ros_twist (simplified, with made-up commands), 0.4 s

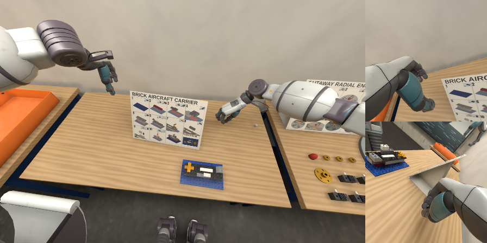R 640 -192 93, 2 2 -100, -23 97 2, 2, tips 22 49 153, 30 67 153, 6 74 155. L 588 386 350, 0 0 -100, -93 -36 0, 69, tips 21 -13 153, 30 -103 155, 6 -102 154. Base. Camera 150 8 733, 58 7 -81, 12 -99 0

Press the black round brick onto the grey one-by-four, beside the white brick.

right_twist: {linear: {x: -0.190, y: -0.007, z: 0.032}, angular: {x: 0.04, y: 0.01, z: 0.70}}
right_gripper: {position: 0.000}
right_thumb: {thumb_x: 0.000, thumb_y: 0.000, thumb_z: 0.000}
right_index: {index_x: 0.000, index_y: 0.000, index_z: 0.000}
right_middle: {middle_x: 0.000, middle_y: 0.000, middle_z: 0.000}
left_twist: {linear: {x: 0.000, y: 0.000, z: 0.000}, angular: {x: 0.00, y: 0.00, z: 0.00}}
left_gripper: {position: 0.068}
left_thumb: {thumb_x: 0.000, thumb_y: 0.000, thumb_z: 0.000}
left_index: {index_x: 0.000, index_y: 0.000, index_z: 0.000}
left_middle: {middle_x: 0.000, middle_y: 0.000, middle_z: 0.000}
cmd_vel: {linear: {x: 0.000, y: 0.000}, angular: {z: 0.000}}
